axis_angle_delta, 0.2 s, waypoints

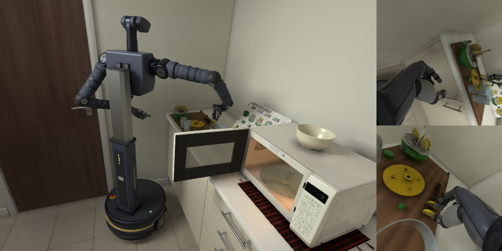R 393 -541 85, 8 7 -99, 74 67 11, 14, tips 15 33 125, 24 61 125, 6 61 125, -10 40 66, -21 39 59. L 240 8 61, -1 -98 -18, -84 -9 53, 10, tips 15 -30 124, 15 -64 125, 6 -44 74, -10 -40 66, -22 -39 59. Base. Camera -1109 -837 701, 86 30 -41, 36 -93 6

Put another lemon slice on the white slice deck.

right position: 0.0 0.1 0.0; rotation: -0.92 0.38 0.06 0.5; gripper: 1.4; thumb: 0.0 0.0 0.0; index: 0.0 0.0 0.0; middle: 0.0 -0.1 0.0; ring: 0.0 0.0 0.0; little: 0.0 0.0 0.0
left position: 0.0 0.0 0.0; thumb: 0.0 0.1 0.1; index: 0.0 0.0 -0.1; middle: 0.0 0.0 0.0; ring: 0.0 0.0 -0.1; little: 0.0 0.1 0.0
base: 0.0 0.0 0.0
